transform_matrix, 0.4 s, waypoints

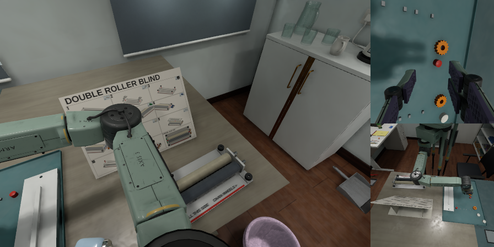R 315 588 864, -34 37 -86, -51 70 50, 46. Base. Head 2 45. Camera 238 3 1344, 71 2 -70, 3 -100 0
matrix: -0.790 -0.512 -0.339 0.315 -0.612 0.697 0.374 0.588 0.044 0.503 -0.863 0.864; gripper: 0.046
base: 0.000 0.000 0.000
head: 0.031 0.780

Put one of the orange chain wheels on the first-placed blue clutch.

matrix: -0.447 -0.894 -0.020 0.347 -0.858 0.423 0.291 0.689 -0.252 0.148 -0.957 0.843
head: 0.033 0.781
